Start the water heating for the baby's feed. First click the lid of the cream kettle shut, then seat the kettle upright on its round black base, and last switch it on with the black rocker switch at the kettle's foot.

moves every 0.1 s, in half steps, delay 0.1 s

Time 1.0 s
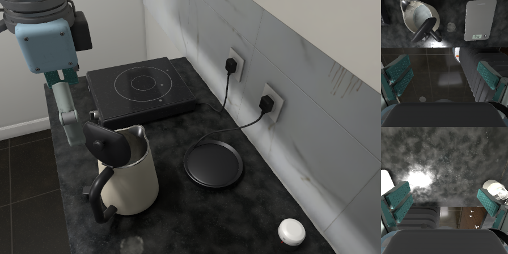C546 R571599212500600500541500409120e519560189 L460569329500600500541500409120e406492311

hold
R500504500 L500506500
R500518500e500518500 L500518500e500518500
R500536500e500536500 L498534499e498536499
R500548500e500548500 L498546499e498548499
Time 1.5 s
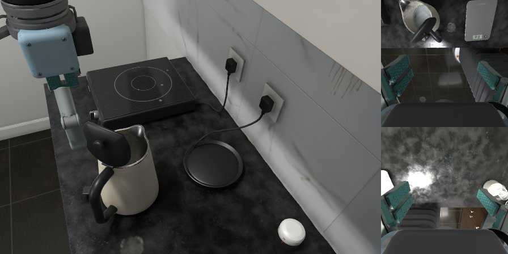C546 R571602212500600500541500409120e519562189 L460572329500600500541500409120e406494312

R500542500e500544500 L502542501e501544498
R500532500e502538501 L502534501e500538496
R500518500e502522501 L500518500e499524497
hold
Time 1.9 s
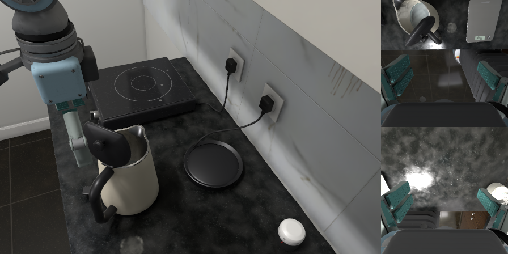C546 R571611212500600500541500409120e519572189 L461581330500600500541500409120e406504312

L499498497
hold
hold
L499504502500502500460
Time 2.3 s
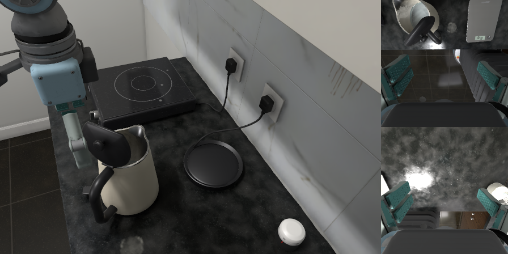C546 R571611212500600500541500409120e519572189 L460580329500600500541500409120e406504311

L498516505503508497460
L496530509508514493460
L494542513509520489500
L491548516512524488500
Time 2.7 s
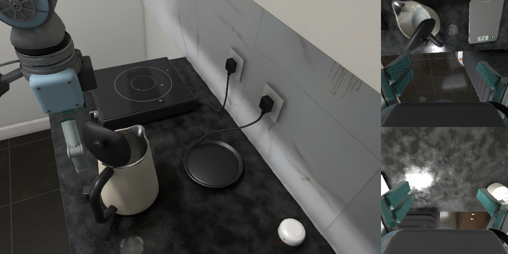C546 R571611212500600500541500409120e519572189 L460584330503600503536501407120e403507314

L493550516514524489500
L493548515513522491460
L495538511510518492460
L498528508508514493460
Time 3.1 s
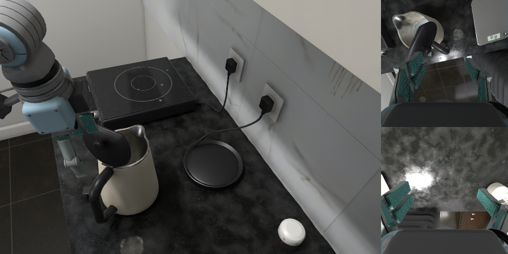C546 R571611213500600500541500409120e519572189 L458596334514599510517508402071e393524322

L500516504506508496460
L497504501502502501460
L498500499501500503467
hold
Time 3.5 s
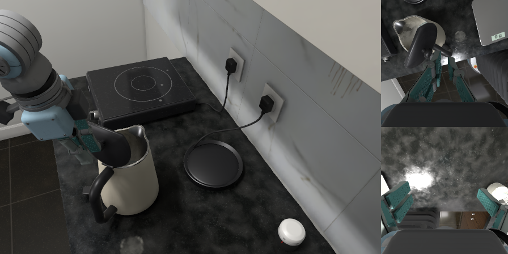C546 R571611213500600500541500409120e519572189 L458599335517598512512510401005e389535324

hold
L509506524
L518514548
R500500500 L527512565500498500500
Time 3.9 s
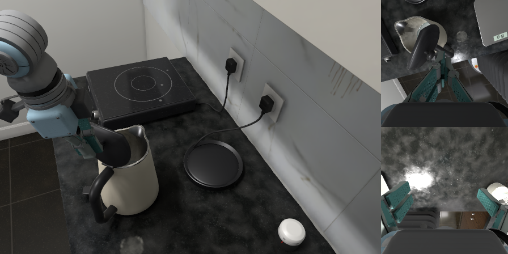C546 R571611212500600500541500409120e519572189 L459600338516598512512510401000e391531324

L532506574
L534514575501500498500
L532526574
L527534565
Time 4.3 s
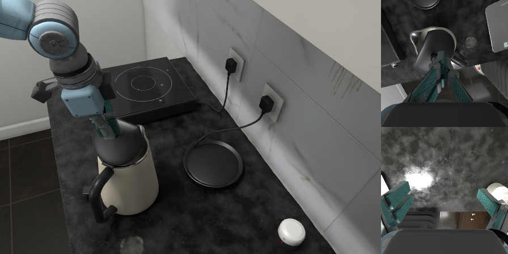C546 R571611212500600500541500409120e519572189 L466603353516598511512509401000e406521323

L521538549
L515538535
L508534521
L507534514
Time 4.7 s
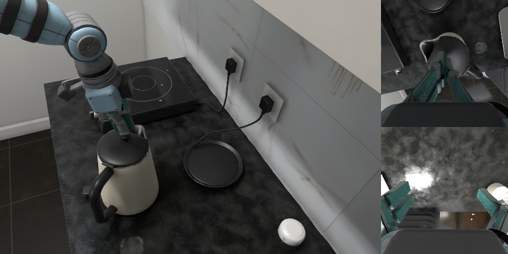C546 R571611213500600500541500409120e519572189 L470610363516598511512509401000e420523323

L506532511
L503520508
hold
hold
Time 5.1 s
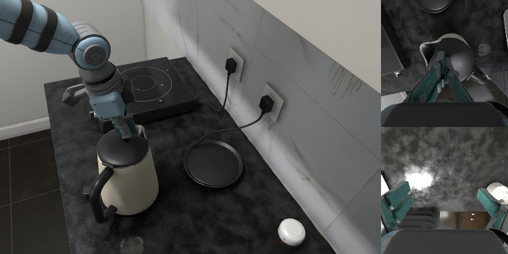C546 R571611211500600500541500409120e519572189 L471615364516598513512511401000e424526324

hold
L501486507
L496460509498502495540
L475456515493508486540
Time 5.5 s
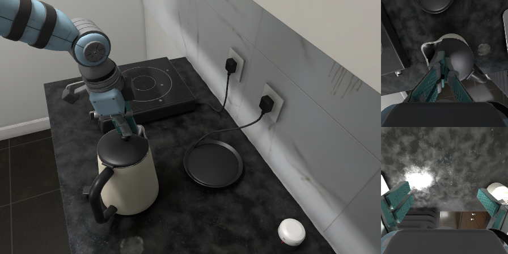C546 R571611212500600500541500409120e519572189 L471612365517598512512510401000e423526324

L452470518488514479540
L438492520486518474539
L432514524487520470500
L430538523487520470500
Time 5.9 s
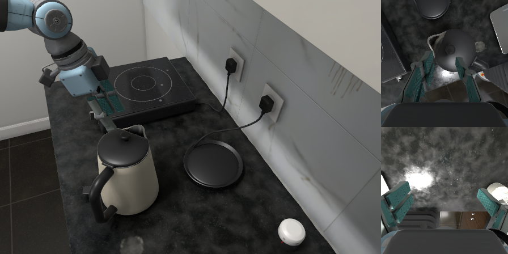C546 R571611212500600500541500409120e519572189 L460607369534594501502501400047e405530326

L428554518490520469500
L433562502492518470500
L441570480491518472500
L453572459492520470500e468576488
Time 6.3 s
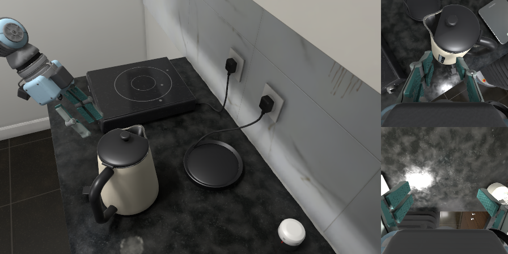C546 R571611213500600500541500409120e519572189 L445619371555583488487494401047e389551327

L462568448492518470500
L477558439492518470500
L496548432490518469500
L509534427492518470500
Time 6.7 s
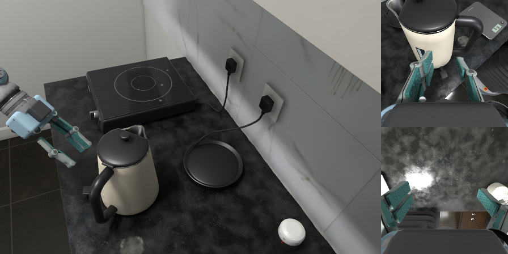C546 R571611212500600500541500409120e519572189 L439633360570566475471494404047e382568323

L519522425493520468500
L524510432493518468500
L528500438494516471500
L525494450495514478500
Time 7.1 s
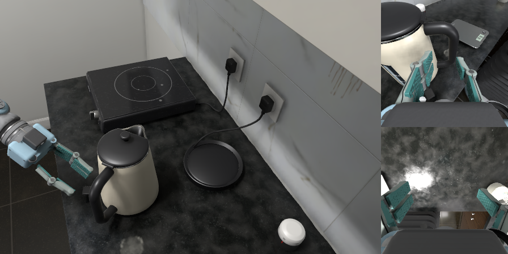C546 R571611212500600500541500409120e519572189 L443637345580546462458497409047e380580318

L518494464496510485500
L510496483
L502496495499502497500
hold
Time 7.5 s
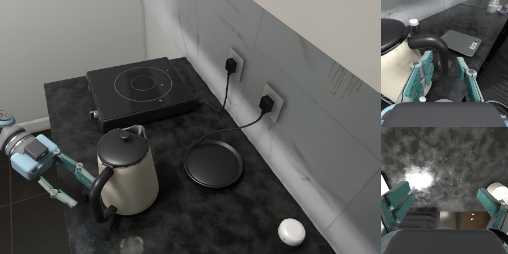C546 R571611212500600500541500409120e519572189 L447637338581538456453500412047e380584316

hold
L522510490500492500500
L544520481500486500500
L549522479500488500500
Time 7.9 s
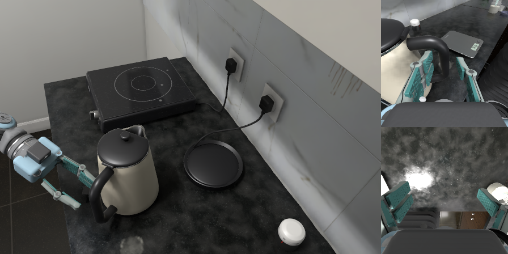C546 R571611212500600500541500409120e519572189 L450638337583537459456500410047e380584316

L543518482500492500500
L529512489500494500500
hold
hold
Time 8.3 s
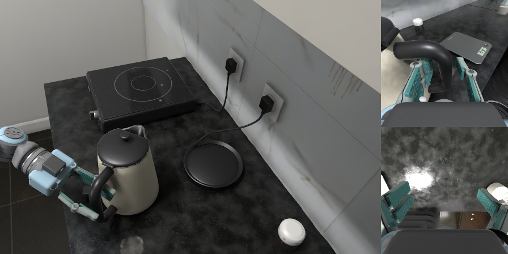C546 R571611212500600500541500409120e519572189 L458641334585537463460500408047e379588313

L498500499500500500460
L498500499500500500460
L500500500500500500460
L500498500500500500464
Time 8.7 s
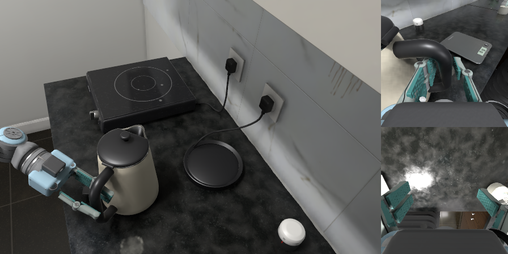C546 R571611212500600500541500409120e519572189 L457641334585537463460500408036e379588313

hold
hold
hold
hold
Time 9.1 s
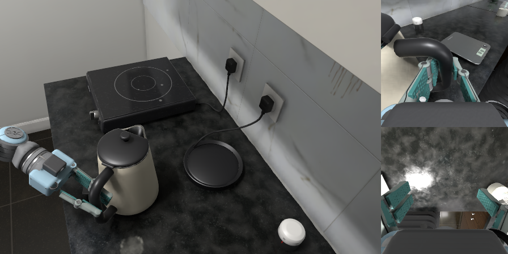C546 R571611213500600500541500409120e519572189 L457642334585537462460496408026e380588313

hold
hold
L503494499
hold
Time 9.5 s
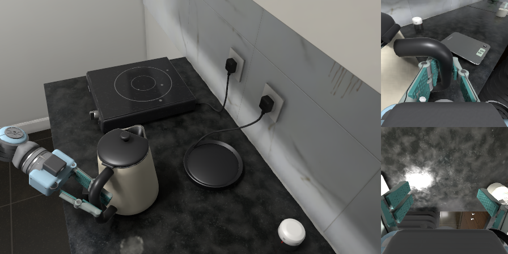C546 R571611213500600500541500409120e519572189 L457642334585537462460496408025e380588313

hold
hold
L513486501511498496500
L524478505513494495500
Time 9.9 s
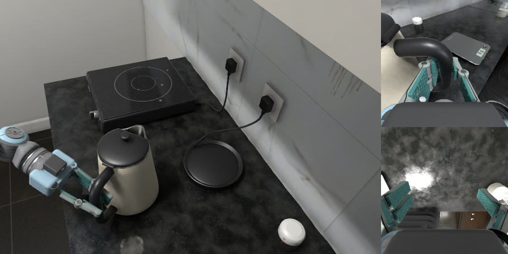C546 R571611213500600500541500409120e519572189 L458641334585537462461496408025e380588313

L534472507517492492500
L539464507517490492500
L549460507516488494500
L559462510515486496500
